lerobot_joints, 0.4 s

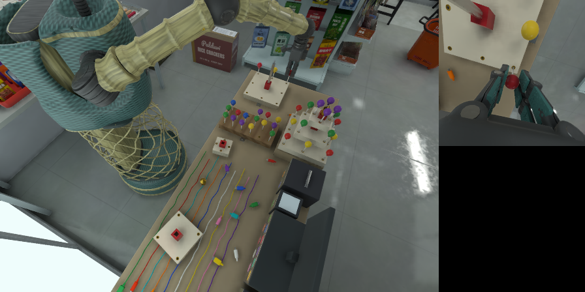R joints 118 -11 18 55 -16 -63 57, 949 51 936, 2 -6 -100, 53 85 -4, 23. Torso joints 603. Base. Camera 456 -845 1704, 6 51 -86, 100 -9 2
{"j1.pos": 117.6, "j2.pos": -11.4, "j3.pos": 17.8, "j4.pos": 55.3, "j5.pos": -15.9, "j6.pos": -63.1, "j7.pos": 57.4, "grip.pos": 21, "t1.pos": 602.9, "forward.pos": 0.0, "left.pos": 0.0, "turn_left.pos": 0.0}

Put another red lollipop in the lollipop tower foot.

{"j1.pos": 116.9, "j2.pos": -11.3, "j3.pos": 17.9, "j4.pos": 55.3, "j5.pos": -16.4, "j6.pos": -62.5, "j7.pos": 57.6, "grip.pos": 18, "t1.pos": 603.0, "forward.pos": -0.1, "left.pos": 0.0, "turn_left.pos": 0.0}
